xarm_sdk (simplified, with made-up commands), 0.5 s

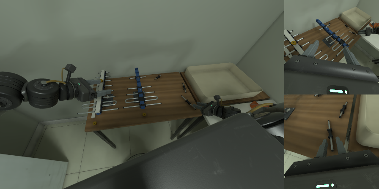R 344 -537 50, 78 16 -60, 19 -98 0, 28. L 489 36 320, 36 -77 -53, -90 -43 0, 80. Base. Head -21 53. Camera 120 -26 684, 57 -21 -80, -35 -94 0
right.set_servo_cartesian([344.0, -536.8, 49.6, 180.0, -53.1, 11.3])
right.set_gripper_position(217)
left.set_servo_cartesian([488.6, 35.8, 320.2, 179.9, -58.3, -64.5])
left.set_gripper_position(621)
base.move(0.0, 0.0, 0.0)
head.move(-20.5, 52.8)

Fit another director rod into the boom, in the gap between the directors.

right.set_servo_cartesian([355.6, -528.9, 26.5, 180.0, -53.1, 10.5])
left.set_servo_cartesian([488.7, 36.0, 320.1, 179.9, -58.3, -64.5])
